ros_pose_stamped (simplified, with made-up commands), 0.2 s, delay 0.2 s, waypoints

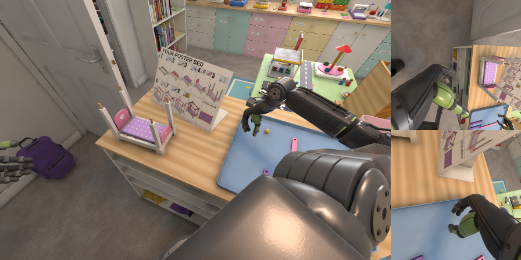R 292 -504 95, -34 15 -93, 90 -21 -37, 29, tips 15 25 125, 24 69 125, 7 69 125, -10 41 66, -22 40 59. L 507 164 285, -17 -90 -40, -38 -32 87, 96, tips 15 12 123, 21 -106 124, 4 -106 125, -13 -107 122, -28 -104 102. Base. Head -37 49. Camera 84 -48 620, 52 -39 -76, -61 -80 0
right_pose: {position: {x: 0.2921, y: -0.5039, z: 0.0955}, orientation: {x: -0.773, y: -0.604, z: 0.091, w: 0.169}}
right_gripper: {position: 0.0293}
right_thumb: {thumb_x: 0.0149, thumb_y: 0.0248, thumb_z: 0.1248}
right_index: {index_x: 0.0239, index_y: 0.0689, index_z: 0.1249}
right_middle: {middle_x: 0.0066, middle_y: 0.0694, middle_z: 0.1252}
right_ring: {ring_x: -0.0099, ring_y: 0.0405, ring_z: 0.0657}
right_little: {little_x: -0.0215, little_y: 0.0395, little_z: 0.0593}
left_pose: {position: {x: 0.5068, y: 0.1641, z: 0.2852}, orientation: {x: 0.810, y: -0.209, z: 0.034, w: 0.546}}
left_gripper: {position: 0.0960}
left_thumb: {thumb_x: 0.0150, thumb_y: 0.0120, thumb_z: 0.1231}
left_index: {index_x: 0.0211, index_y: -0.1057, index_z: 0.1242}
left_middle: {middle_x: 0.0040, middle_y: -0.1062, middle_z: 0.1253}
left_ring: {ring_x: -0.0126, ring_y: -0.1069, ring_z: 0.1215}
left_little: {little_x: -0.0281, little_y: -0.1044, little_z: 0.1022}
base: {forward: 0.0000, left: 0.0000, turn_left: 0.000}
head: {pan: -0.651, tilt: 0.863}

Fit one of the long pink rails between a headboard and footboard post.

right_pose: {position: {x: 0.2459, y: -0.5316, z: 0.0855}, orientation: {x: -0.681, y: -0.714, z: 0.066, w: 0.152}}
right_gripper: {position: 0.0290}
right_thumb: {thumb_x: 0.0156, thumb_y: 0.0251, thumb_z: 0.1248}
right_index: {index_x: 0.0239, index_y: 0.0680, index_z: 0.1249}
right_middle: {middle_x: 0.0066, middle_y: 0.0685, middle_z: 0.1251}
right_little: {little_x: -0.0209, little_y: 0.0396, little_z: 0.0588}
left_pose: {position: {x: 0.5068, y: 0.1647, z: 0.2848}, orientation: {x: 0.808, y: -0.206, z: 0.032, w: 0.551}}
base: {forward: 0.0002, left: 0.0001, turn_left: 0.000}
head: {pan: -0.646, tilt: 0.863}
